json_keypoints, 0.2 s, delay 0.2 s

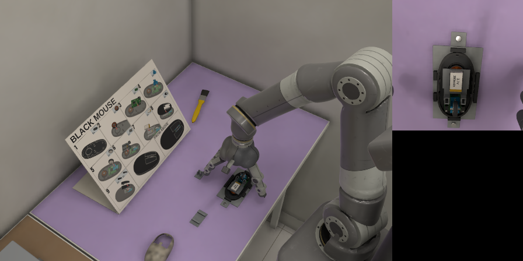R 427 -5 72, 2 1 -100, 98 18 2, 152, tips 0 -92 176, 30 90 178, 0 90 179, -30 91 178. Base. Camera -78 694 1220, 47 -48 -74, -72 -70 0
{"arm": {"points": [424.3, -6.4, 192.1, 341.8, -20.3, 70.4, 511.3, 10.6, 74.0], "thumb": [0.0, -91.9, 176.3], "index": [30.3, 90.5, 178.3], "middle": [0.0, 90.3, 178.5], "ring": [-30.3, 91.0, 177.7]}, "base": [0.0, 0.0, 0.000]}

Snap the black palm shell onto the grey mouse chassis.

{"arm": {"points": [425.9, 26.1, 209.6, 355.7, 13.4, 88.1, 500.6, 41.9, 91.2], "thumb": [0.0, -76.7, 175.9], "index": [30.3, 72.4, 177.7], "middle": [0.0, 71.7, 178.0], "ring": [-30.3, 72.4, 177.8]}, "base": [-0.1, 0.0, 0.000]}
